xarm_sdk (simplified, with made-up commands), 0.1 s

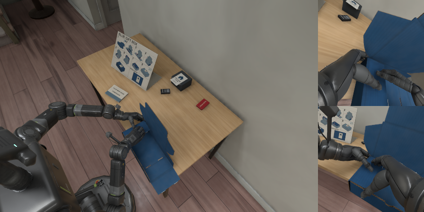R 464 90 84, 16 46 -87, 98 6 21, 96, tips 14 -13 123, 21 106 124, 5 107 125, -11 109 121, -28 104 102. L 540 109 72, 9 -91 -40, -95 -20 23, 96, tips 17 9 123, 21 -100 126, 4 -106 126, -13 -106 122, -28 -104 102. Base. Camera 310 -396 1091, 33 45 -83, 79 -61 -1
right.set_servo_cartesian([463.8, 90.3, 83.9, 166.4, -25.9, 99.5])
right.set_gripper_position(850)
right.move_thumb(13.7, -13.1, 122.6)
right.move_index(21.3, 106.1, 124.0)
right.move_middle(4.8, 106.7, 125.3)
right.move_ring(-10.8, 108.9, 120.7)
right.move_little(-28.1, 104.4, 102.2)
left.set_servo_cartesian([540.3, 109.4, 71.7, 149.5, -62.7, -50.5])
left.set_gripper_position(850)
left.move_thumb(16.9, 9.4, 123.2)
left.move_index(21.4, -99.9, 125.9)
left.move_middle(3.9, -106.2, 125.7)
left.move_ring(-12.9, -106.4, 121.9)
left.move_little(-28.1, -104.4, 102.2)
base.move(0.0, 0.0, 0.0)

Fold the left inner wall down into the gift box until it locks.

right.set_servo_cartesian([463.4, 89.1, 72.2, 173.2, -25.0, 96.4])
right.set_gripper_position(792)
right.move_thumb(13.7, -8.9, 124.4)
right.move_index(21.3, 106.7, 123.9)
right.move_middle(4.2, 106.3, 125.6)
right.move_ring(-12.6, 106.7, 121.6)
right.move_little(-28.2, 104.3, 102.2)
left.set_servo_cartesian([544.1, 115.6, 72.6, 145.9, -59.8, -49.7])
left.set_gripper_position(830)
left.move_thumb(12.6, 7.9, 123.2)
left.move_index(21.1, -96.3, 126.8)
left.move_middle(3.9, -106.0, 125.9)
left.move_ring(-12.8, -105.9, 122.0)
base.move(0.0, -0.1, 0.0)
